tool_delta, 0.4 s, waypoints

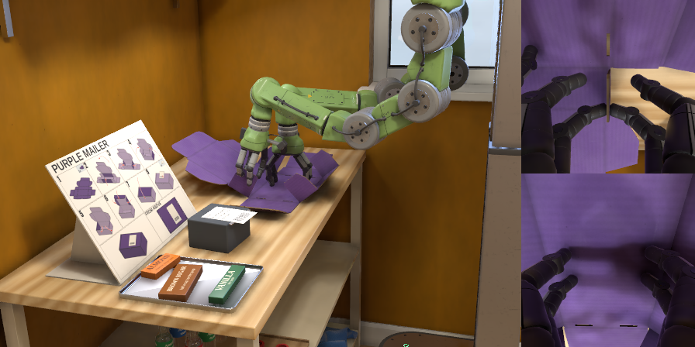R 63 639 1890, 0 100 0, 95 0 -32, 83, tips 18 -49 147, 18 50 147, -18 49 146, -18 -47 147. L -55 587 1799, -22 97 10, -38 0 -92, 49, tips 18 33 147, 18 -32 146, -18 -6 140, -18 8 140. Base. Camera 656, -1 31 95, 100 4 0

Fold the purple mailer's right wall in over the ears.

R502503513500500501503t500500500i500503501m500498501r500501500 L543499498501498500501t500500500i500500500m500511494r500489494
